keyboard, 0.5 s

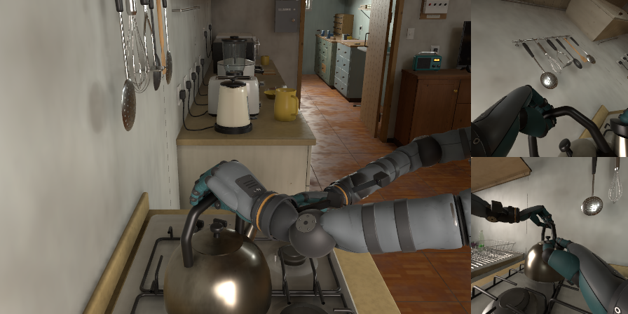R 126 435 719, -36 57 -74, -81 -58 -5, 41, tips 51 86 77, 26 139 103, 5 146 110, -9 38 58, -20 38 55. L -41 312 653, -57 58 59, 40 82 -41, 0, tips 15 -38 123, 22 -51 126, 4 -45 122, -12 -45 121, -28 -49 109. Camera 561, 0 35 94, 100 0 0

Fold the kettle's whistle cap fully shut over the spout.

R> d28 r40 w52 x1 middle 0 3 -3 L> a15 r13 s8 q6
